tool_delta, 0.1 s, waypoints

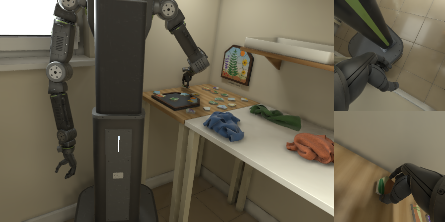R 166 499 1757, 0 100 0, -33 0 94, 31, tips 12 9 104, 13 69 105, 5 37 56, -8 34 51, -17 33 46. L -445 805 1109, -58 80 -19, -80 -60 -8, 40, tips 13 -13 104, 18 -66 105, 3 -66 106, -10 -66 102, -23 -68 92. Base. Camera 1335, 3 37 93, 100 -8 0

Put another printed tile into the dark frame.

R480483476500500517486t500510499i501492499m500500499r500500498l500500498 L500499500500500500499t500500500r500500500l500501500 B501499500
